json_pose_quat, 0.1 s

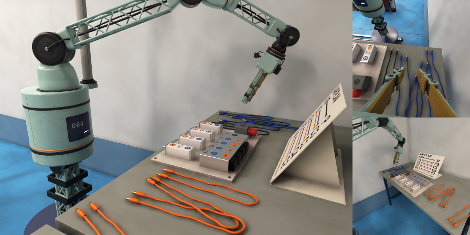R 767 545 941, -45 0 -89, 3 100 -2, 50. Base. Camera 1077 -735 1208, -48 83 -29, 87 50 0
{"arm": {"position": [0.767, 0.545, 0.941], "rotation": [0.232, -0.014, -0.973, 0.006], "gripper": 0.050}, "base": [0.000, 0.000, 0.000]}

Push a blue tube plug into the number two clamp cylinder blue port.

{"arm": {"position": [0.774, 0.582, 0.916], "rotation": [0.242, -0.016, -0.970, -0.004]}}
